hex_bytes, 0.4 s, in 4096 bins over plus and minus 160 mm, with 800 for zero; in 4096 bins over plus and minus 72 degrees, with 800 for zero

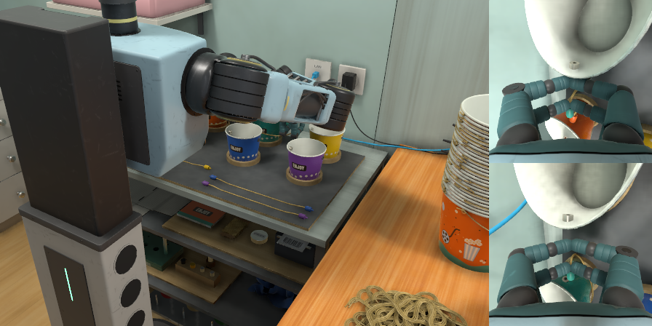R 168 630 1322, 29 85 44, -38 53 -76, 0, tips 19 -4 110, 19 7 111, -19 7 110, -19 -7 110. L 9 621 1421, 26 83 49, -38 56 -74, 0, tips 19 4 110, 19 -7 110, -19 -8 109, -19 7 109. Base. Camera 707, 0 50 87, 100 -1 0

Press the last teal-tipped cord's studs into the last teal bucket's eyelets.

7FC7D4829800800800FFF8008008008008008008008008008008008008257F48188047FA800FFF800800800800800800800800800800800800800800800
